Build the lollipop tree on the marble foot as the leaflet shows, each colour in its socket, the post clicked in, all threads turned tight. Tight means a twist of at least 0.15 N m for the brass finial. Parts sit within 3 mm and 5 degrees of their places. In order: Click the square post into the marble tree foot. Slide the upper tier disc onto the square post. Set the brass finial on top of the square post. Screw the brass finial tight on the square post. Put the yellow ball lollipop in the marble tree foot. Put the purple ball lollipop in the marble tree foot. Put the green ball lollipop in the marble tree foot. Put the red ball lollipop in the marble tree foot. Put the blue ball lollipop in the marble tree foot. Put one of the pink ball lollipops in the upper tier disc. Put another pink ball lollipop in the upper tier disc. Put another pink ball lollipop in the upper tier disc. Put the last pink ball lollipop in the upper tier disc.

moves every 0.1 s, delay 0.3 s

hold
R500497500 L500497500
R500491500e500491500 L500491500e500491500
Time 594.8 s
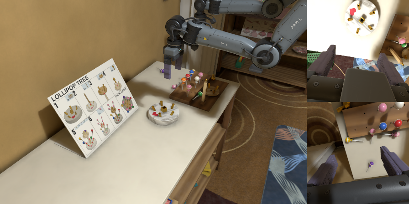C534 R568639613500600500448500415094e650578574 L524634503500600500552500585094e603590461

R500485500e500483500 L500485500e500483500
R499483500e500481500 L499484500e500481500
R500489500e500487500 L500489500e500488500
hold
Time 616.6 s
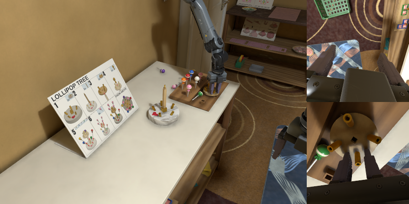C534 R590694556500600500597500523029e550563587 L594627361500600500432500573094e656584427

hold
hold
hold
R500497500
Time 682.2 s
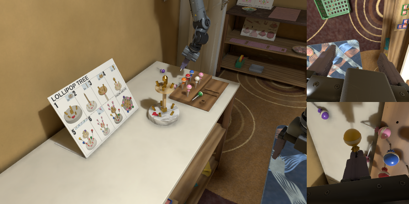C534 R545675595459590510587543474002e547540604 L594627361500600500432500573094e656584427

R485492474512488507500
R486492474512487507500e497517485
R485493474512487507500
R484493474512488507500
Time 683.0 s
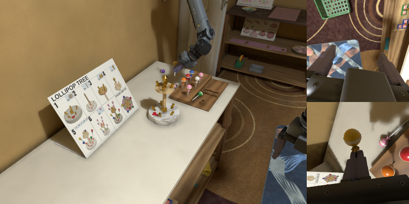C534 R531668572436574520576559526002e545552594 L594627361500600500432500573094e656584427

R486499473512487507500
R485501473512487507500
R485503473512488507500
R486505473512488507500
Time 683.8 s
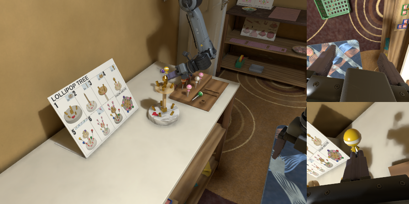C534 R518667548415551514544554571002e547571570 L594627361500600500432500573094e656584427

R491517472510489505500
R494523475507492504500
R499517486504496502500
R500506496
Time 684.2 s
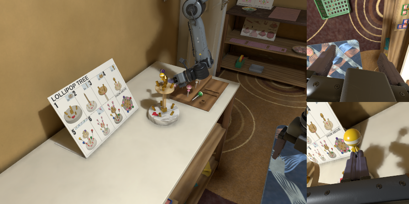C534 R511672535408539504521542588002e552578557 L594627361500600500432500573094e656584427

R499500501
hold
hold
R500502499
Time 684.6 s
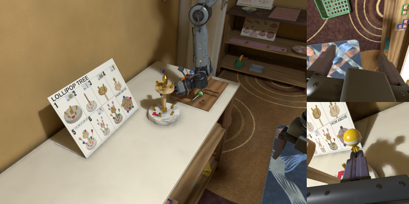C534 R510678529407536501515538591002e557581554 L595627361500600500432500573094e656584427

R499504498499500499500
R500504498
R500504498
R501505498
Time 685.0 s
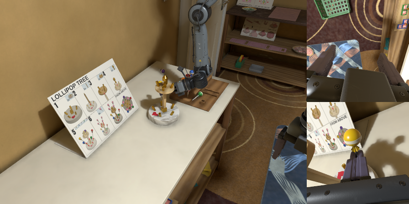C534 R510678529407537501516538591002e557581554 L594627361500600500432500573094e656584427

R501505498
R500505498
R500504498
R500504498
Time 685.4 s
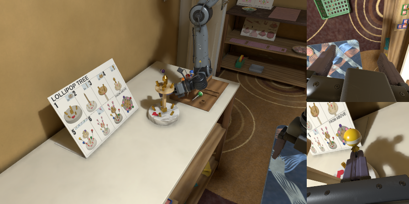C534 R510680528407537500516539591002e558582554 L594627361500600500432500573094e656584427

R500505498
R500505498
R500504498
R500502499
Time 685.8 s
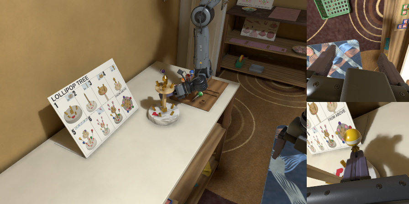C534 R510682527407537500516539591002e560583552 L594627361500600500432500573094e656584427

hold
hold
R500500500500500500510
hold
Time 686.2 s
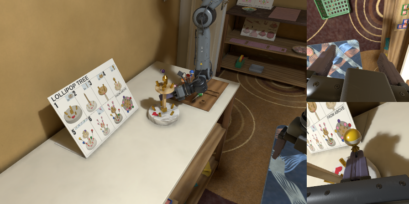C534 R510684527407537500516538591002e562584551 L594627361500600500432500573094e656584427

hold
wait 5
R519490501500501500525
R536480502500502499500
R530476509501507495500
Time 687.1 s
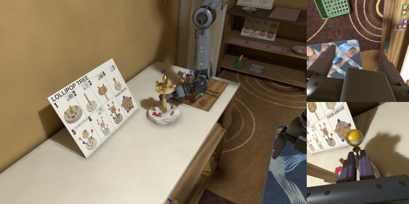C534 R510684527407537500516538591012e562584551 L594627361500600500432500573094e656584427

R514473514502512492500e469484499
R503472516503514491500e459477494
R502474518503515490500e459473496
R502478524503516490500e466473511
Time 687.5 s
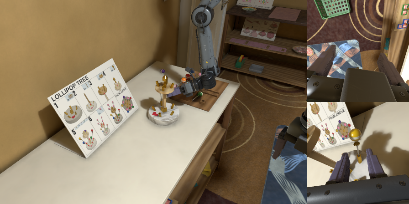C534 R521677528409541505522537590037e558582553 L595627361500600500432500573094e656584427

R501482531503515491500e477476530
R501490538503514491500e493481549
R501499543502512492500e508486561
R500506547501510493500e520489560
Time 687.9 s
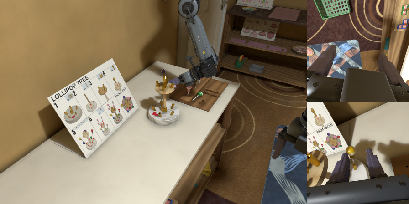C534 R523666536420554526546529584037e541571554 L594627361500600500432500573094e656584427

R499511548501508495500e528492554
R498514548501506496500
R498516548501506496500
R498516549500506495500
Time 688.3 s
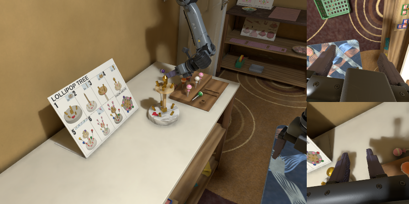C534 R524664555433562542564519574037e544565578 L594627361500600500432500573094e656584427

R498515550500507495500
R498515550501507496500
R500516549501506496500
R500516549501506495500
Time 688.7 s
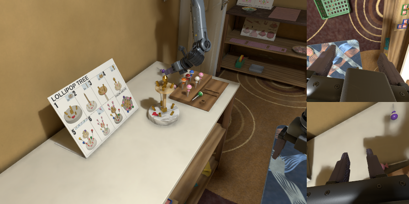C534 R523672579443566550573512567037e560561598 L594627361500600500432500573094e656584427

R500516549501507495500
R499516548500507496500
R500517548500506496500
R496518543501505496500
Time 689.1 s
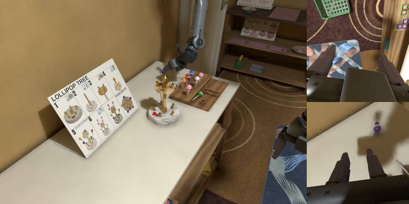C534 R523679599452568555579507561037e567560602 L594627361500600500432500573094e656584427

R493521534501503497500
R493516520
hold
R499500501500500500500
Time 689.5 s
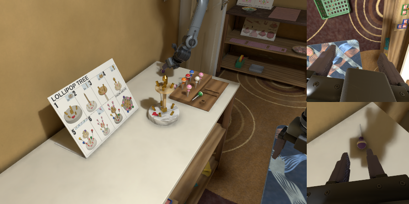C534 R523686620461570560585501553037e571563601 L594627362500600500432500573094e656584427

hold
hold
R500500499
hold
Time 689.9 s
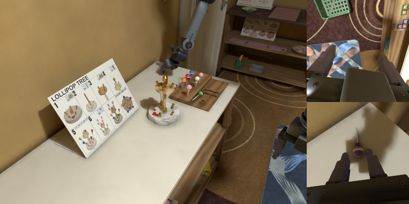C534 R521690625463570561585500552037e571567598 L594627361500600500432500573094e656584427

R500500499
hold
R500500499
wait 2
R496508506499502500500
R493516513499503500500
R492519515500503500500
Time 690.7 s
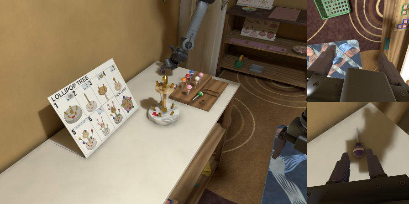C534 R521690625463570561585500552037e571567598 L594627361500600500432500573094e656584427

R493517513500503499500
R496510507
hold
hold
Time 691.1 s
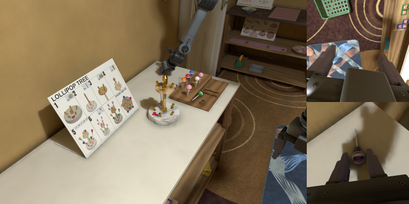C534 R518697630465570562587500548037e570573589 L594627361500600500432500573094e656584427

R500500501500500500462
R499500500
hold
hold
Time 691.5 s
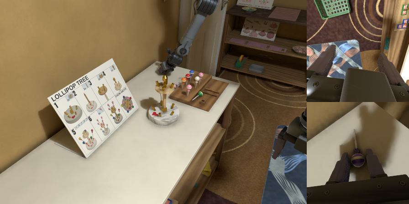C534 R518699632466571562588500548037e569577583 L594627361500600500432500573094e656584427

hold
hold
R500498500
R500487501
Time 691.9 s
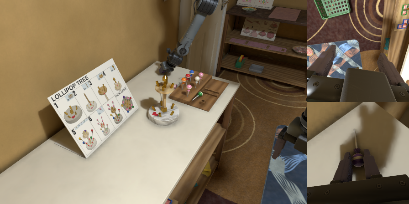C534 R517699632466571562588500548027e569577582 L594627361500600500432500573094e656584427

R500475501
R500468502
R500465500500500500500
R500469499
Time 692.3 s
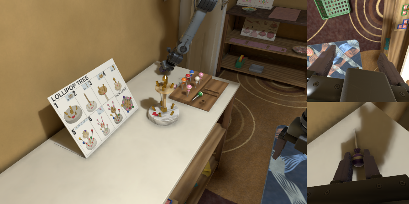C534 R517695631466571562588500547027e569574587 L594627361500600500432500573094e656584427

R499484500
hold
hold
hold
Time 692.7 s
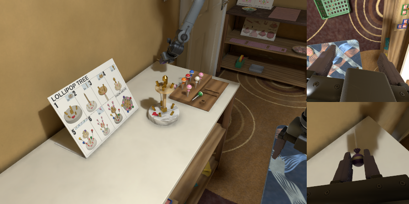C534 R517681632466571562588500548027e570559604 L594627362500600500432500573094e656584427

hold
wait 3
R504497481494497497500
R508495461488493494500
R508494455486492493500
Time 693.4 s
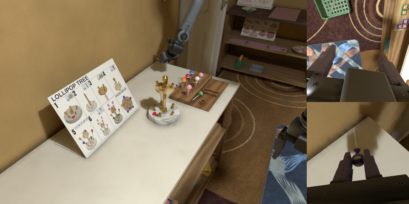C534 R517681632466571562588500548027e569558605 L594627361500600500432500573094e656584427

R508494454485492492500
R508493453485492492500
R509493453485493492500e497486508
R510494454485492492500
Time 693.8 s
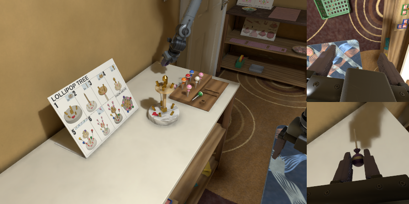C534 R521679613468584543582502557027e568549611 L594627361500600500432500573094e656584427

R509493454485492493500
R509493453485492493500
R509493453485492492500
R510492453485492492500
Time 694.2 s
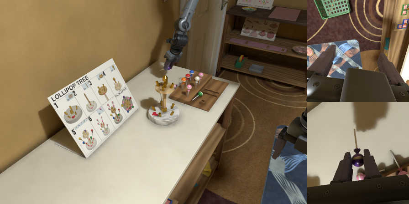C534 R524676595473594522576506564027e567545613 L594627361500600500432500573094e656584427

R509491453486492492500
R510492454486492492500
R510492453485493492500
R510491454485493493500
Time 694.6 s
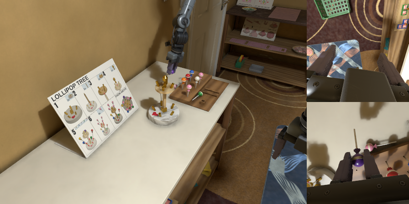C534 R528673574483599498569513571027e564541614 L594627361500600500432500573094e656584427

R510490454485492493500
R511490455486492492500
R510490455486492492500
R510490454485492492500
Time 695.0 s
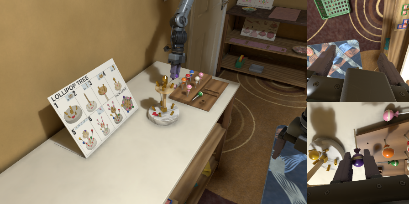C534 R532669554495597475563522574027e561542612 L594627361500600500432500573094e656584427

R510493456486493493500
R504503462488494494500
R499512469491495495500
R498510482
